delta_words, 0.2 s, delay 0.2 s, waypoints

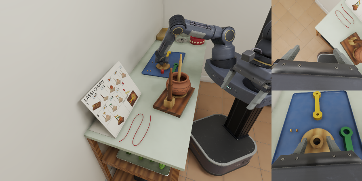R 186 732 1283, 20 71 68, 96 0 -28, 62. L 326 398 427, -33 94 -11, -31 0 95, 110. Base. Camera 781, -6 63 78, 100 9 0

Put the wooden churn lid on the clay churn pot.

R down 12 tipaway 0 L right 1 near 1 B500500500
